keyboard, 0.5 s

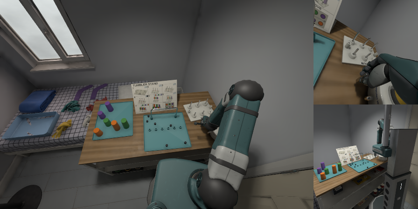R 382 863 447, 0 100 0, 43 0 90, 0, tips 15 40 124, 24 57 126, 7 53 124. Base. Camera 959, 0 79 61, 100 0 0

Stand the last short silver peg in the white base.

> d65 r29 w89 e2
